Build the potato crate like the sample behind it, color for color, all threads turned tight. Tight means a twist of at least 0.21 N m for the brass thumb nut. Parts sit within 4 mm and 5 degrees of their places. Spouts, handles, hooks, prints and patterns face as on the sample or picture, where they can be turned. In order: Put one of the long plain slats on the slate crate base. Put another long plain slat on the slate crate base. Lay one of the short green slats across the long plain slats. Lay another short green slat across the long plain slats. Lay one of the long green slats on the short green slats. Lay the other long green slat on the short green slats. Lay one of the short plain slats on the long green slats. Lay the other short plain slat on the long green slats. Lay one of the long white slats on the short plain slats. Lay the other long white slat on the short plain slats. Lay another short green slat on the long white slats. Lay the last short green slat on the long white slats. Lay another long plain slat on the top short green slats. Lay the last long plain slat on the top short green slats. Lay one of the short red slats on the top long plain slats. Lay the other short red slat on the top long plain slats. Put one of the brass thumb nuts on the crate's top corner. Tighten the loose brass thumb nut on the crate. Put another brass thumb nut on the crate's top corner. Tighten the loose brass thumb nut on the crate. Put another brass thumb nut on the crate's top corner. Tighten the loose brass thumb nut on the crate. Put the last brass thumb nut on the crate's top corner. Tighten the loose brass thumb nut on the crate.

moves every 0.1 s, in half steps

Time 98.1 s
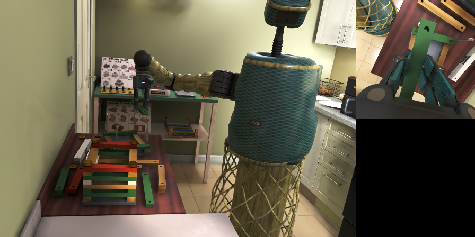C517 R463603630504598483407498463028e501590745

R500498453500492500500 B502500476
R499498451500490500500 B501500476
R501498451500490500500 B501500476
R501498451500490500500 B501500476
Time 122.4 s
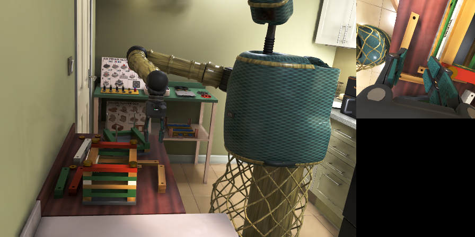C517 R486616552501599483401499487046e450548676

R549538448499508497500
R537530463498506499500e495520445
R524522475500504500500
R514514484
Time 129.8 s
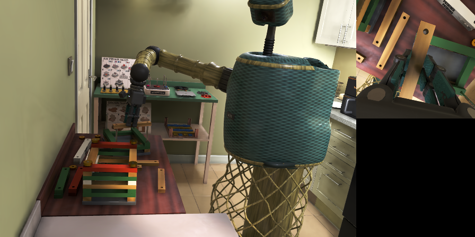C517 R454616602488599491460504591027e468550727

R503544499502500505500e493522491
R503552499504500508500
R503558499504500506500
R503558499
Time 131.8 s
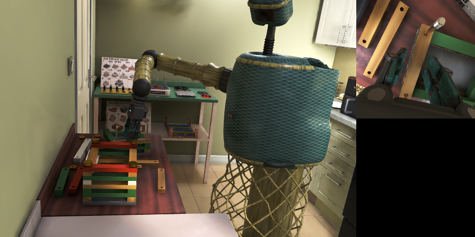C517 R456631600484598492457500590047e465556723

R533456451500474500500
R543458437500466500500
R549460433501462498500
R549462433500462500500e477478436
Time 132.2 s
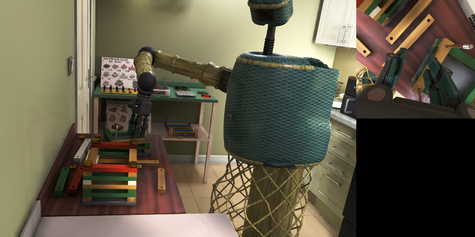C517 R464621588487598489436500577047e460550713

R546468434500462500500e477484440
R545476436500462500500e479488437
R545484436500462500500
R546492434499462497500
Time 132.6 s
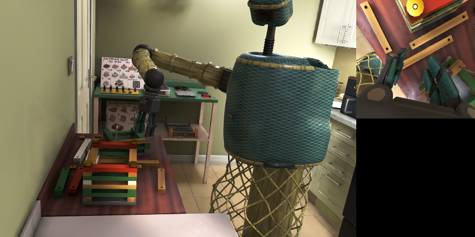C517 R474616573490599486417499556047e455546698

R545500436498462499500
R545508438500462500500e482506427
R545516438500462500500e483516425
R545524438498464499500
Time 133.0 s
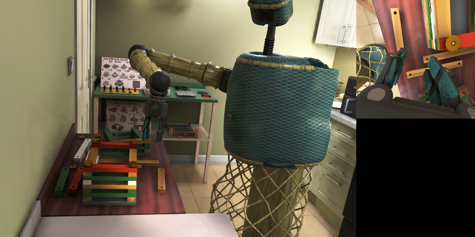C517 R484617559495599484404499529047e451547682

R544530440498464499500
R541534443500464500500
R535534451500470500500
R527530463498476499500
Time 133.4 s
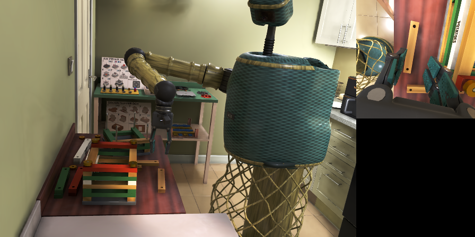C517 R492625546499599484400500503047e448550666

R518522475498484499500
R513514483498490499500e499516480
R508508490500494500500e498516489
R505506493500496500500e498510493
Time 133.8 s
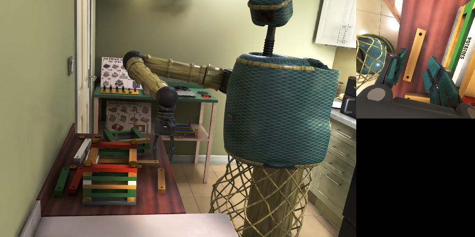C517 R495628542501599483400500494047e448554661

hold
hold
hold
R501512498
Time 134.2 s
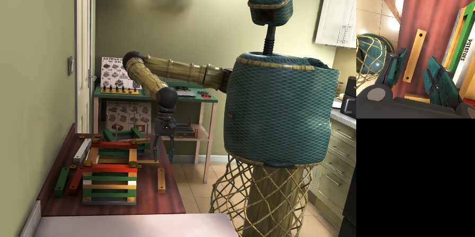C517 R496629542501598483400500493047e448554661

R501530498
R501552496500502500500
R500568494
R501572496
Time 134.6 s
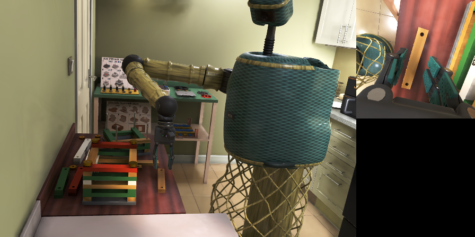C517 R496639541501599483400500494047e447559659

R501566498e498544493
R500548500
R500532500
R500520500
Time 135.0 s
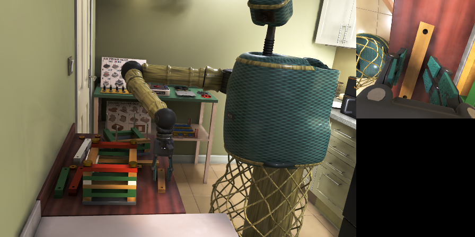C517 R496651541501598483400500494047e447566657

R502512501
R500504500
hold
R501500498500502500460
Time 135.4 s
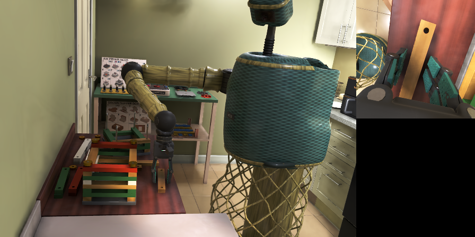C517 R496652541501598483400500494047e447567657

R501500498500502500460
R500500500500500500460
R502500501500500500472
hold
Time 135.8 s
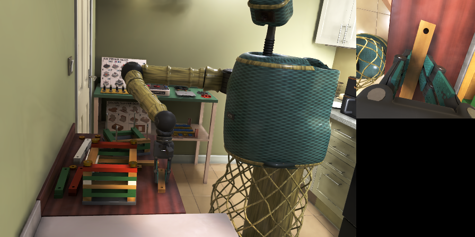C517 R496653541501598483400500495027e447567657

hold
hold
R500486500
R500470500
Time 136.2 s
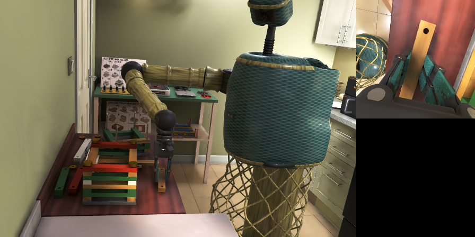C517 R496650541501598483400500495027e447567657

R499448502
R499430504e501466513
R495412509500502500500
R492404516500506500500
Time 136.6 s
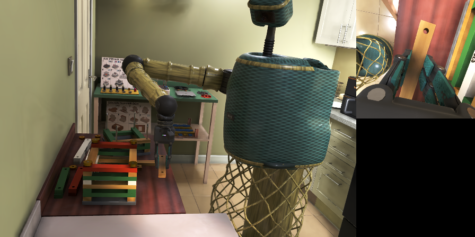C517 R495634542501598482400500496027e447559661

R484402526500510500500
R476410540502516501500e507452556
R466426558502522501500
R456442571501526498500
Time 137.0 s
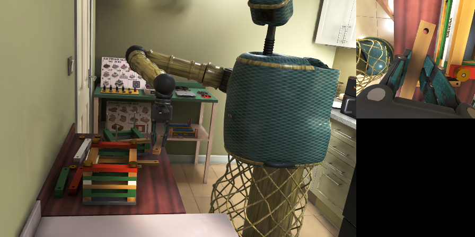C517 R489616553498598482401499510027e449547673

R451456580501528498500
R449464585502530501500e522488602
R449474585502532501500
R448478587502532501500
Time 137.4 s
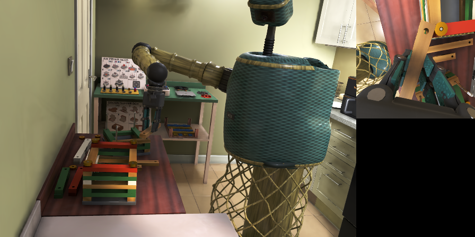C517 R478608572494598483405500533027e455544696

R447482589502530501500
R447486589500530500500e538510599
R446490589500532500500e540518594
R445492590502532501500
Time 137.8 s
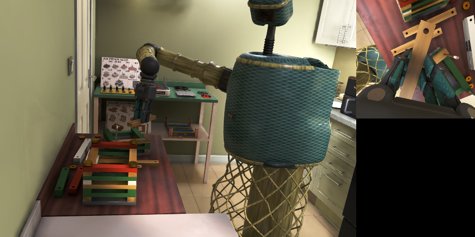C517 R466605592491598485416500554027e463545718

R447494589502530501500
R448496587502530501500
R446500589502532501500
R445502590502530501500e549524574
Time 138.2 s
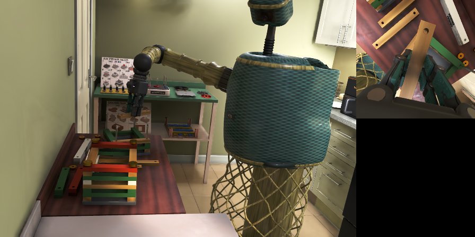C517 R455605612487598488431500572027e475548736

R447502591500530500500e550528566
R447504589502530501500e549524563
R450504582502528501500
R455506575502526501500
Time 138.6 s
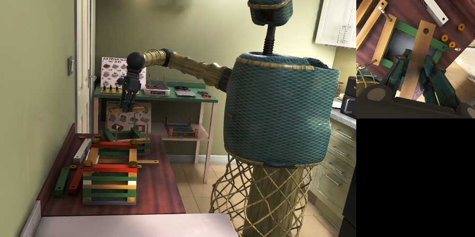C517 R444606631485598491448500585027e486554750

R462504561502522501500
R471504549502516501500
R479502533500512500500
R486500520500508500500
